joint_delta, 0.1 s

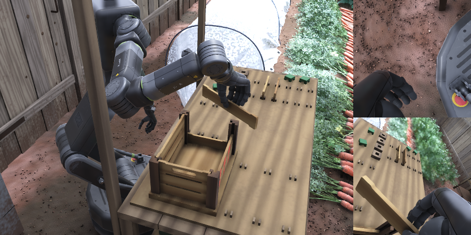R joints 117 121 -79 90 108 -98 -48, 172 -627 1109, 4 1 -100, 92 40 4, 3, tips 16 37 123, 21 57 125, 4 54 125, -13 51 122, -28 53 109. L joints 23 20 -98 34 65 -25 29, 170 250 411, -65 5 -76, -76 8 65, 42, tips 15 -18 125, 21 -75 125, 4 -75 125, -12 -76 122, -27 -78 109. Torso joints 324. Base. Camera -329 -1367 1672, 33 75 -57, 91 -41 -1

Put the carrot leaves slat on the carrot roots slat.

R479526548517449534606497t501509497i499495498m500496498r500500500 L500500500500500500500499t500500499i500500500m500500500r500500500l500500500 B500500500
